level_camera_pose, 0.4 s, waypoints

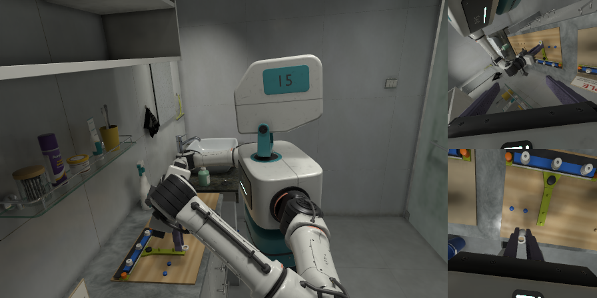R -210 661 839, -1 100 0, 11 0 99, 18. L -169 342 616, -28 48 83, -32 77 -55, 128. Base. Camera 765, -2 33 94, 100 7 0
R447665460499600500511500599018 L458586404472548583468577445128 B500500500

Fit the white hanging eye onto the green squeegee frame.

R445668475500600500512500599009 L458585404
